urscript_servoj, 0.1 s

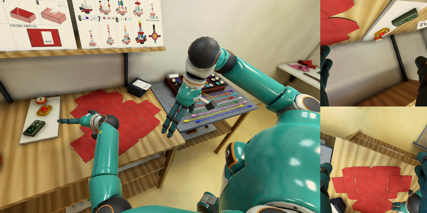R joints 116 25 -54 95 102 -110 8, 365 70 337, 0 0 -100, 0 100 0, 126, tips 0 -75 146, 12 74 147, -12 74 147. L joints 72 45 -51 76 14 -52 -45, 771 234 144, 88 9 -47, 8 94 32, 126, tips 0 75 145, 12 -74 147, -12 -74 147. Torso joints 444. Base. Camera 237 421 701, 39 -64 -66, -76 -63 15
servoj([2.0262, 0.4435, -0.9354, 1.6557, 1.7859, -1.9167, 0.1479]) # right
rq_move(0) # right
set_thumb([0.000, -0.075, 0.146]) # right
set_index([0.012, 0.074, 0.147]) # right
set_middle([-0.012, 0.074, 0.147]) # right
servoj([1.2558, 0.7876, -0.8945, 1.3261, 0.2390, -0.9076, -0.7848]) # left
rq_move(0) # left
set_thumb([0.000, 0.075, 0.145]) # left
set_index([0.012, -0.074, 0.147]) # left
set_middle([-0.012, -0.074, 0.147]) # left
set_torso([0.444])
set_base([0.000, 0.000, 0.0000])

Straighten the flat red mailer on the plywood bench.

servoj([2.0357, 0.5167, -1.0155, 1.6873, 1.7698, -1.8342, 0.1623]) # right
set_thumb([0.000, -0.074, 0.146]) # right
set_index([0.012, 0.073, 0.147]) # right
set_middle([-0.012, 0.073, 0.147]) # right
servoj([1.2438, 0.7839, -0.8973, 1.3121, 0.2311, -0.8891, -0.7818]) # left
set_thumb([0.000, 0.073, 0.145]) # left
set_index([0.012, -0.072, 0.147]) # left
set_middle([-0.012, -0.072, 0.147]) # left
set_torso([0.445])
set_base([0.000, 0.000, -0.0002])
